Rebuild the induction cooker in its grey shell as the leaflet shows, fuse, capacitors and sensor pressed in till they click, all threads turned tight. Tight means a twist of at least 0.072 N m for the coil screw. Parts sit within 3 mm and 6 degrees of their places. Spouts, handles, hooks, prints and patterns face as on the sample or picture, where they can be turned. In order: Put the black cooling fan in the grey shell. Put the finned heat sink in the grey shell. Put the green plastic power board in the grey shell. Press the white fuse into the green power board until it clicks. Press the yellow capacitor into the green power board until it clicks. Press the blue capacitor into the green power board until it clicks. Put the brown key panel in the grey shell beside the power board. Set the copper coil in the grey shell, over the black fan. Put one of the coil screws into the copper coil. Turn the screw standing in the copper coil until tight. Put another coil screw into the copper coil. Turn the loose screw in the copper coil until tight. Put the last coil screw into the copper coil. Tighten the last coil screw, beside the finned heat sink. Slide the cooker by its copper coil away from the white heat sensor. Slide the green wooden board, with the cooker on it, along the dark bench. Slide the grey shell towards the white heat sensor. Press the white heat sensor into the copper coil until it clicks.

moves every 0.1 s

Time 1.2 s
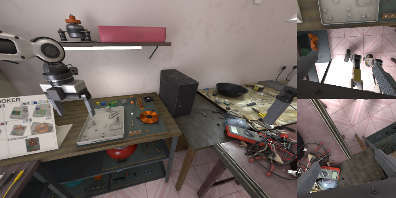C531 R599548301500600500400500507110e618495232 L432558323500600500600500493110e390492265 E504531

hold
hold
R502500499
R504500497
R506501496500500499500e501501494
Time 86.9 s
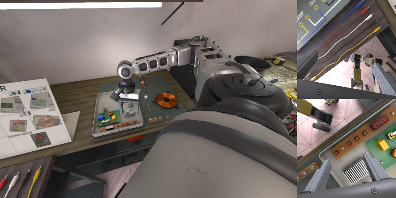C545 R478598326495597475401499517065e551532348 L382551228500600500561500579110e407487161 E448545

R552499526486525503500
R551499527487524505500
R550499528487524506500
R550498529488525507500
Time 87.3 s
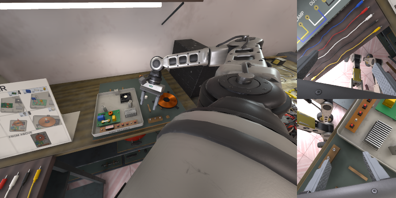C545 R500597338476589460415500552065e578528334 L382551228500600500561500579110e407487161 E448545

R550498529489525509500e536492466
R550499529490525510500e529496468
R548500529491524510500e522499473
R541507525493520509500
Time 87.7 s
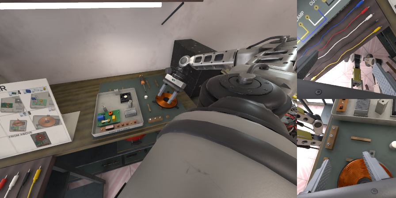C545 R522597351448576462441500580065e591526320 L382551228500600500561500579110e407487161 E448545

R531514520495515507500
R517518511497508504500
R505516504499503501500
R500509500
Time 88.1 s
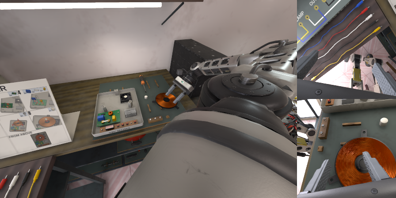C545 R531603357437570466453500588065e591527320 L382551228500600500561500579110e407487161 E448545

hold
hold
hold
hold
hold
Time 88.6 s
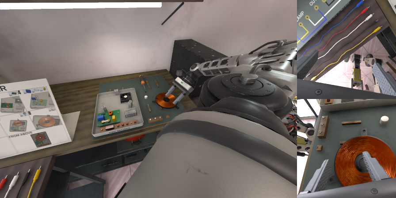C545 R531604357438571467453500588065e591527320 L382551228500600500561500579110e407487161 E448545

R500509500500499503500
R501517499499499505500
R501518499498499504500
R501515499
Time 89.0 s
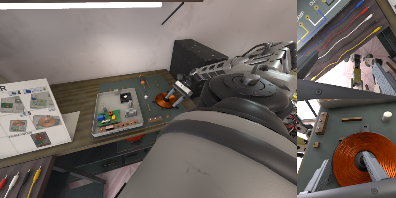C545 R531610356434567464452499588065e589529323 L382551228500600500561500579110e407487161 E448545

R500508499
hold
hold
R500501500500500500492
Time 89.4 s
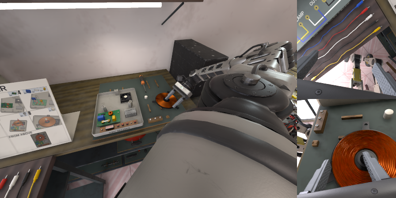C545 R531612356434567465452499588065e588529324 L382551228500600500561500579110e407487161 E448545

hold
R500501500500500500492
R500501500
hold
R500501500500500500492
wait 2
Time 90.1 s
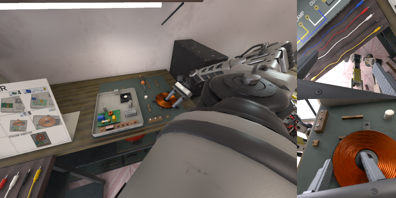C545 R531612356434566465451498587057e588529324 L382551228500600500561500579110e407487161 E448545

R500494500
R500485501
R499473500
R496463500
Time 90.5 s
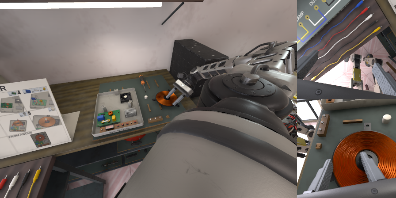C545 R531607356435567464452499588056e590528321 L382551228500600500561500579110e407487161 E448545

R484467499500496500500
R470478498500493500500
R460490498500492500500
R458497497501491500500
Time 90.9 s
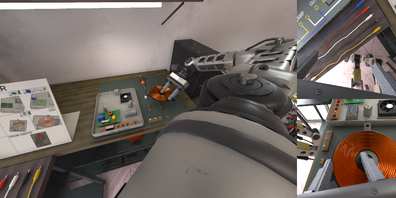C545 R520595355438567459445500583056e589527323 L382551228500600500561500579110e407487161 E448545

R457500497501491500500
R457500497501491500500
R458500497501491500500
R458500498501491500500
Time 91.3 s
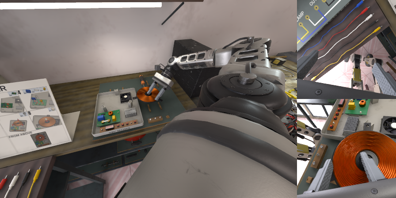C545 R501596354446568451433500574056e577529334 L382551228500600500561500579110e407487161 E448545

R458501498501491500500
R458501498501491500500
R458500497501492500500e463502521
R458499497501492500500
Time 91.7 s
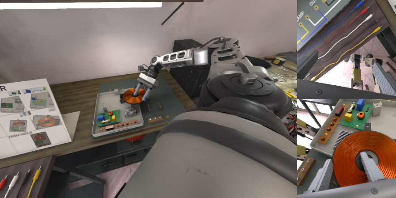C545 R484597353453569445424500565056e562531344 L382551228500600500561500579110e407487161 E448545

R457499498501491500500
R459501498501491500500
R463500498501492500500
R468499498501493500500
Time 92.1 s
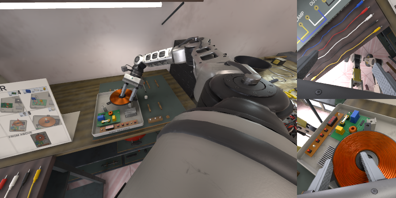C545 R466597352461570440416500555056e543532349 L382551228500600500561500579110e407487161 E448545

R477500499501495500500
R486500499
R494499500500499501500
hold
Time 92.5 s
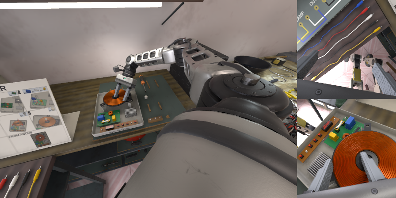C545 R457597351466571438413500549056e534533350 L382551228500600500561500579110e407487161 E448545

hold
hold
R501502500501498501500
R501505501501497500500
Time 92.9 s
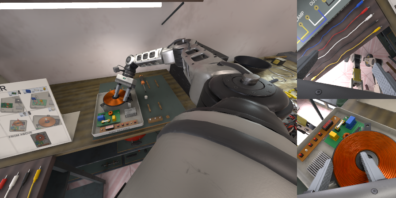C545 R457597351466571438412500548056e534534350 L382551228500600500561500579110e407487161 E448545

R500507501500497500500
R500506500
R500505500
R501505500
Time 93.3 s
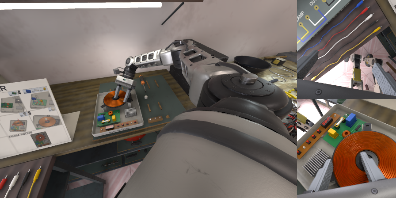C545 R457600352467571438411498545056e532535350 L382551228500600500561500579110e407487161 E448545

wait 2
R501502500499501498500
R501501500
R502501499
hold
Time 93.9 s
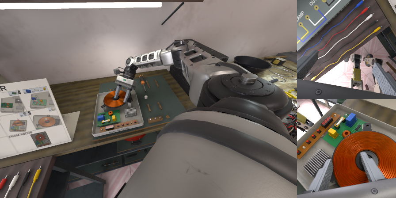C545 R457600351467571438411499546056e533535350 L382551228500600500561500579110e407487161 E448545

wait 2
R500500500
R500501500
hold
R500502500
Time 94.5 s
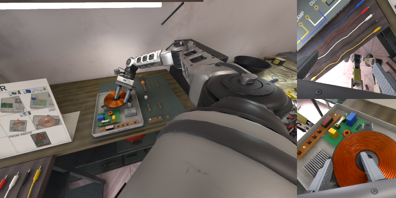C545 R457601351467571437411499546056e533535350 L382551228500600500561500579110e407487161 E448545

hold
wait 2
R500499500500500500500
hold
hold
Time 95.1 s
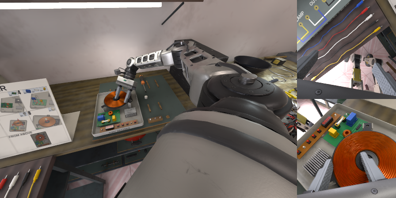C545 R458601351466571438411498546056e533536350 L382551228500600500561500579110e407487161 E448545

hold
R499500500500500500510
R499500500500500500509
R500500500
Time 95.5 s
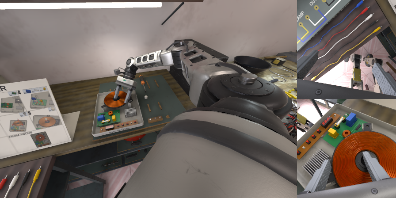C545 R457601351466571438411499546065e533536350 L382551228500600500561500579110e407487161 E448545

hold
R501498500500499499500
R503492498501496498500
R507489495503486498500
R516493491506470498500
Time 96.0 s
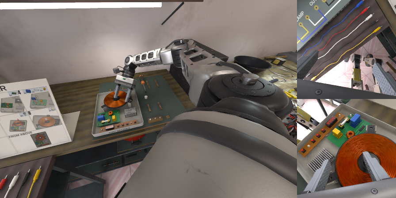C545 R459598350474573436407500537065e531534350 L382551228500600500561500579110e407487161 E448545

R523499489509457498500
R525501489510451500500e480490499
R526501489510450501500e484488500
R525501491510449503500e492488500
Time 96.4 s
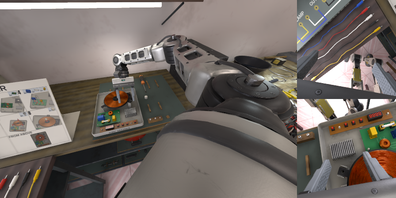C545 R470598346518582445405499469065e524530350 L382551228500600500561500579110e407487161 E448545

R524501492509449505484
R522500493507450507500
R520501493506450508485
R518501493505450509500e517492501
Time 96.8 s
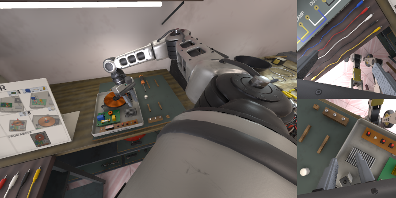C545 R479598342539590480455500411034e527526350 L382551228500600500561500579110e407486161 E448545

R517500493503449509484e519493500
R516500492500449510500e525495499
R516501490498450510500e533497498
R515500489497450509500
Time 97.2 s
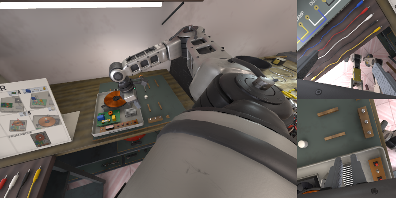C545 R487598339528596509530500405018e538524350 L382551228500600500561500579110e407487161 E448545

R515500488495449508500
R514500487493449507500
R515500486492450506500
R516500485490450504500
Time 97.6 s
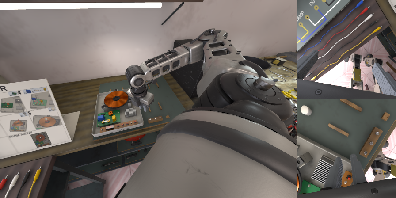C545 R493598333507599514588501453018e556526346 L382551228500600500561500579110e407487161 E448545

R516500485490451502500
R514501487491455501500
R512504489493464500500
R508508493496478500500
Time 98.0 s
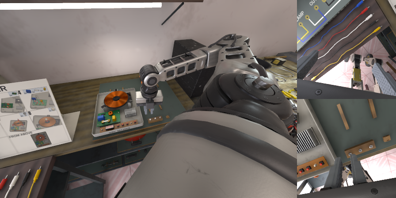C545 R499599328499600503599500511018e569529340 L382551228500600500561500579110e407487161 E448545

R504510496498489499500
hold
R501501500499499500500
hold
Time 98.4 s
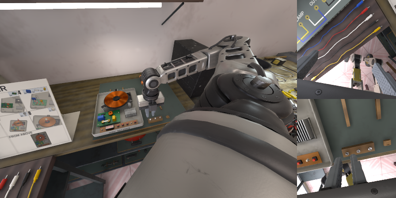C545 R501602326500600500596500527018e570529340 L382551228500600500561500579110e407487161 E448545

R500500501
hold
R500503500
R500510498
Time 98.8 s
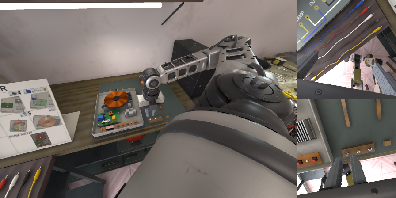C545 R501602327499600500596501526018e570529340 L382551228500600500561500579110e407487161 E448545

R500516498
R501518498
R500517498501500500500
R500513499
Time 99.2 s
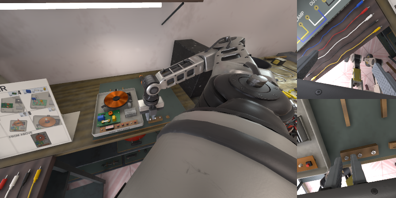C545 R501610326500600500596500526018e567530341 L382551228500600500561500579110e407487161 E448545

R500508500
hold
R500501500
R500500500500500500497
hold
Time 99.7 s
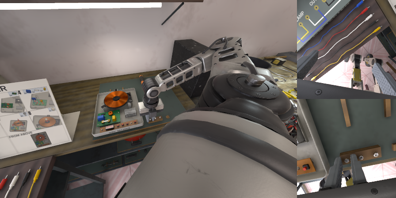C545 R501612326500600500596500526018e566530342 L382551228500600500561500579110e407487161 E448545

hold
hold
R500500500500500500497
hold
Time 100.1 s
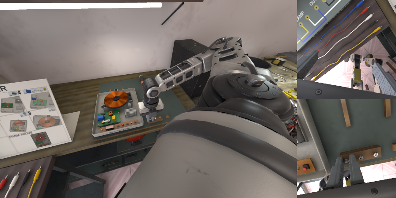C545 R501612326500600500596500526013e566530342 L382551228500600500561500579110e407487161 E448545

R500500500500500500497
hold
R500500500500500500497
hold
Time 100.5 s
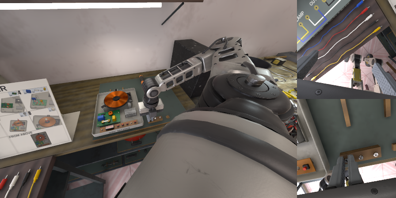C545 R501612326500600500596500526008e566530342 L382551228500600500561500579110e407487161 E448545

hold
hold
R500493500
R500483501
R498470502
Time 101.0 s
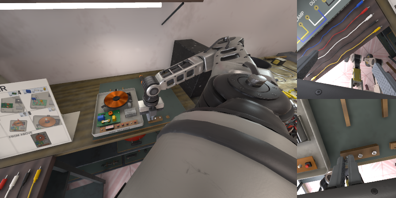C545 R501609326500600500596500526008e568530341 L382551228500600500561500579110e407487161 E448545

R493463506500498500500
R479471519500496499500
R465484533499494499500e468488517 Le500501500
R458494539499493500500e460488518
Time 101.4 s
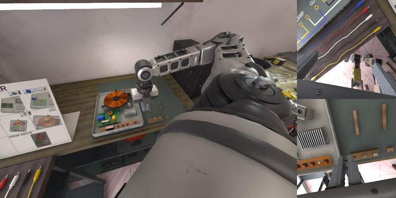C545 R492596334500600500595500532008e562527344 L382551228500600500561500579110e407487161 E448545

R457498541500492500500e459488515
R457501540500492500500
R456500541501492501500
R457500540501492501500
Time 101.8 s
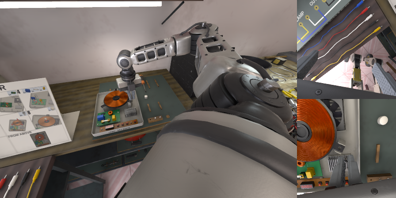C545 R475595349500600500591500541008e543522349 L382550228500600500561500579110e407487161 E448545

R458501540500492500500
R457501540500492500500
R458501540501493500500e451503497
R463502536501494500500e452505494
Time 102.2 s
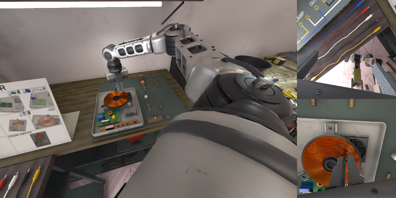C545 R454595369500600500585500553008e521523350 L382551228500600500561500579110e407487161 E448545

R469504530500494500500e457509491
R480508519500496500500
R490509510501498501500
R497506504
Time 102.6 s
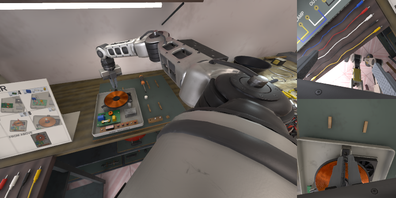C545 R444597378500600500581500558008e507527347 L382552228500600500561500579110e407487161 E448545

R500503501
hold
hold
R500505500
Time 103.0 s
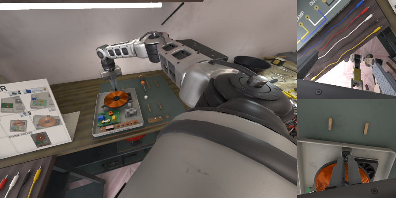C545 R444598379500600500581500558008e507528347 L382551228500600500561500579110e407487161 E448545

R499509500
R499509499
R500507500
R501507500
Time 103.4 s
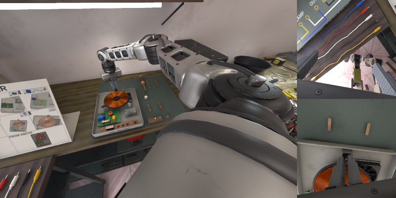C545 R444601378500600500581500558008e506529346 L382551228500600500561500579110e407487161 E448545

R501507500
R501508500
hold
hold
R501505500499500499500
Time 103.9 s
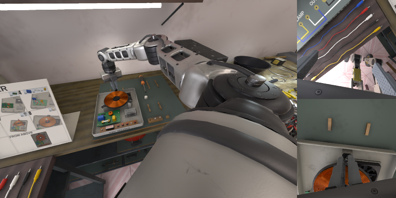C545 R443601379499600501581500558008e506530347 L382551228500600500561500579110e407487161 E448545

R501503500
R501502500
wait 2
R501502501
R501502502
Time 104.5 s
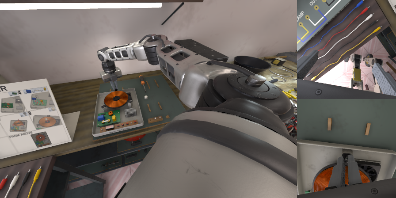C545 R444601379500600500581500558008e506530346 L382551228500600500561500579110e407487161 E448545

hold
hold
R500502501
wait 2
R500502500
R500502499
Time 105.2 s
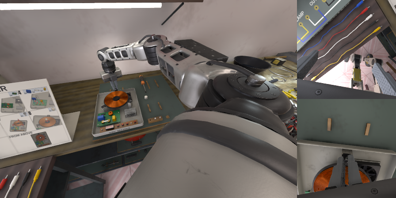C545 R444601379500600500581500558008e506530346 L382551228500600500561500579110e407487161 E448545

hold
hold
hold
R501502498
hold
